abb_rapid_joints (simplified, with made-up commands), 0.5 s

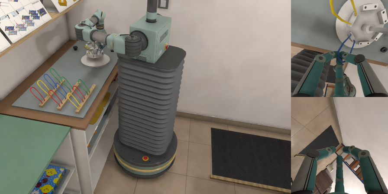R joints 18 28 -126 64 -139 76 10, -90 -396 471, -62 -54 -57, -38 -43 82, 22, tips 0 -19 146, 16 10 147, -16 10 147. L joints 89 -3 -88 83 -129 113 16, 459 -107 946, 0 0 -100, 84 -55 0, 0, tips 0 7 146, 7 -4 146, -6 -4 146. Torso joints 358. Base. Camera -494 1366 1781, 29 -75 -60, -92 -39 5
T_ROB_R: MoveAbsJ [17.5,28.2,-126.4,64.3,-139.1,75.9,9.9], v10, fine, tool0;
T_ROB_R: g_MoveTo 21.9;
T_ROB_R: Set_thumb [0.0,-19.4,146.5];
T_ROB_R: Set_index [16.1,9.5,146.9];
T_ROB_R: Set_middle [-16.1,9.6,146.9];
T_ROB_L: MoveAbsJ [88.6,-2.7,-87.6,83.0,-128.9,112.7,15.6], v10, fine, tool0;
T_ROB_L: g_MoveTo 0.0;
T_ROB_L: Set_thumb [0.0,7.4,146.1];
T_ROB_L: Set_index [6.6,-3.7,146.1];
T_ROB_L: Set_middle [-5.8,-3.7,146.4];
Set_torso [357.7];
Set_base [0.0,0.0,0.0];

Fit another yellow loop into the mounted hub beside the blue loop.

T_ROB_R: MoveAbsJ [17.5,28.2,-126.3,64.3,-139.1,75.8,9.8], v10, fine, tool0;
T_ROB_R: g_MoveTo 22.3;
T_ROB_R: Set_thumb [0.0,-19.3,146.4];
T_ROB_R: Set_index [16.8,9.6,146.8];
T_ROB_R: Set_middle [-16.9,9.7,146.8];
T_ROB_L: MoveAbsJ [93.4,1.4,-95.7,70.7,-117.7,103.7,-43.8], v200, fine, tool0;
T_ROB_L: Set_thumb [0.0,3.0,144.0];
T_ROB_L: Set_index [0.7,-0.7,142.4];
T_ROB_L: Set_middle [1.0,0.4,142.6];
